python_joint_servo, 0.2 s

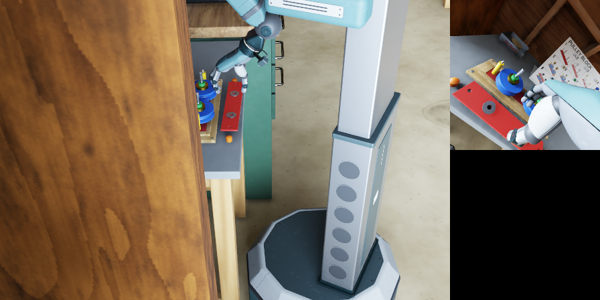R joints -17 85 136 -78 -5, 299 85 940, 2 -5 -100, 93 36 0, 62, tips 15 9 125, 24 85 125, 6 86 125. Torso joints 966. Base. Camera -408 1299 1847, 40 -66 -63, -87 -48 -6
arm.servo_j([-0.297, 1.480, 2.367, -1.355, -0.093])
arm.gripper.move(0.062)
arm.move_thumb(0.015, 0.009, 0.125)
arm.move_index(0.024, 0.085, 0.125)
arm.move_middle(0.006, 0.086, 0.125)
torso.move(0.966)
base.move(0.000, 0.000, 0.000)

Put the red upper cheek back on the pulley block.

arm.servo_j([-0.293, 1.531, 2.321, -1.359, -0.137])
arm.move_thumb(0.015, 0.008, 0.125)
arm.move_middle(0.006, 0.085, 0.125)
